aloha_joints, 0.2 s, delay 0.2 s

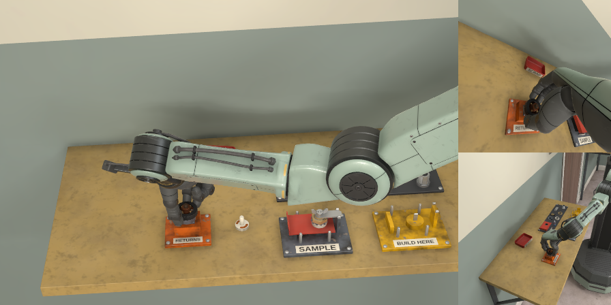R joints 22 45 46 -36 -98 98, 637 -362 61, 0 0 -100, -55 -83 0, 40, tips 20 26 149, 30 85 150, 8 85 149, -13 49 78. Torso joints 681. Camera 703 738 1094, -11 -77 -63, -98 18 -4
[0.389, 0.793, 0.810, -0.636, -1.716, 1.709, 0.35, 0.020, 0.026, 0.149, 0.030, 0.085, 0.150, 0.008, 0.085, 0.149, -0.013, 0.049, 0.078, 0.681]

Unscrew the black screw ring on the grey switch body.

[0.404, 0.602, 1.163, -0.621, -1.575, 1.256, 0.20, 0.020, 0.039, 0.146, 0.030, 0.079, 0.149, 0.008, 0.078, 0.148, -0.013, 0.049, 0.073, 0.681]
